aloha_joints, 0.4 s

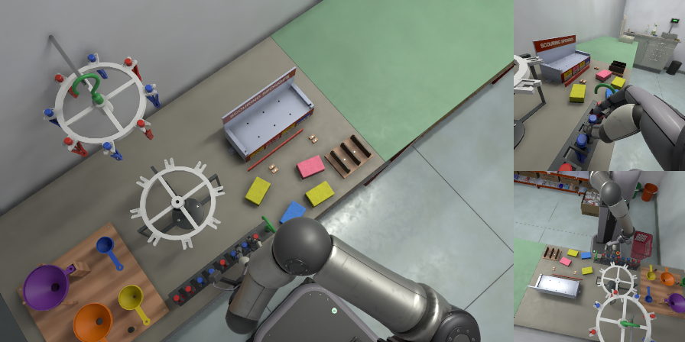R joints 113 -11 38 111 85 82 46, 426 -43 96, 65 -8 -76, -12 -99 0, 11, tips 12 23 105, 13 56 105, 5 37 62, -8 34 55. Torso joints 763. Base. Camera 331 9 1092, 21 -20 -96, -70 -72 0
[1.976, -0.199, 0.662, 1.941, 1.476, 1.437, 0.803, 0.14, 0.012, 0.023, 0.105, 0.013, 0.056, 0.105, 0.005, 0.037, 0.062, -0.008, 0.034, 0.055, 0.763, 0.000, 0.000, 0.000]

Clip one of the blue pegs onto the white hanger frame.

[1.976, -0.199, 0.661, 1.940, 1.475, 1.436, 0.803, 0.04, 0.012, 0.029, 0.105, 0.013, 0.052, 0.105, 0.005, 0.037, 0.062, -0.008, 0.034, 0.055, 0.763, 0.000, 0.000, 0.000]
